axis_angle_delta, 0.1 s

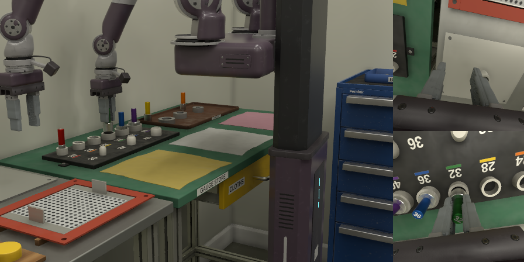R 453 6 919, 1 0 -100, 11 99 0, 17. L 409 411 989, -1 -1 -100, 11 99 -1, 44. Base. Camera -466 1356 1262, 40 -88 -23, -91 -41 -1

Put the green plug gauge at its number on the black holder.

right position: 0.1 0.0 -0.5; rotation: -0.90 0.00 0.43 0.1; gripper: 0.0
left rotation: 1.00 0.02 -0.01 0.1
base: 0.0 0.0 0.0
